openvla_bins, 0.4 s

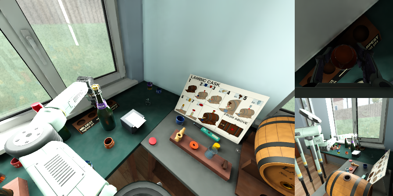R -364 56 778, -4 60 80, 99 -9 12, 65. Base. Head -6 38. Camera 582, 0 -79 -61

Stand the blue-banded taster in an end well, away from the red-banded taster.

130 108 96 128 125 126 157 128 128 128 128 128
